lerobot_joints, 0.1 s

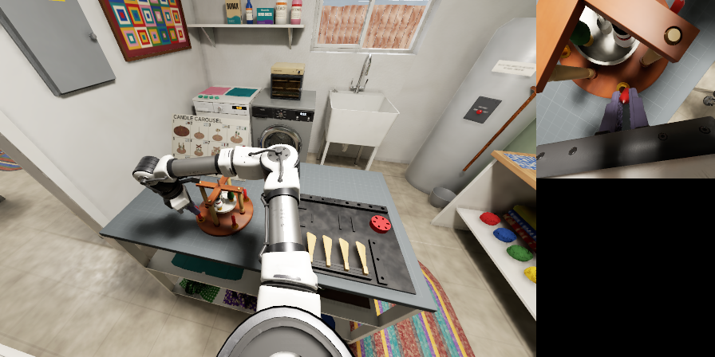R joints -4 99 -97 98 -91 97 146, 605 369 918, 21 -22 -95, -71 -71 1, 11. Torso joints 642. Base. Camera 253 18 1442, 73 16 -66, 21 -98 0
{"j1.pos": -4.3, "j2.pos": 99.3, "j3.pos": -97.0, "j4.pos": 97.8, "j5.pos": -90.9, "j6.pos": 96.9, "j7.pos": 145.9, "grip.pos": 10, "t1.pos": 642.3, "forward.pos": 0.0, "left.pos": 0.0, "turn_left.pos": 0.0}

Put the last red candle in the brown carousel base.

{"j1.pos": -4.3, "j2.pos": 99.0, "j3.pos": -97.3, "j4.pos": 96.5, "j5.pos": -91.7, "j6.pos": 96.3, "j7.pos": 144.5, "grip.pos": 0, "t1.pos": 642.4, "forward.pos": 0.0, "left.pos": 0.0, "turn_left.pos": 0.0}
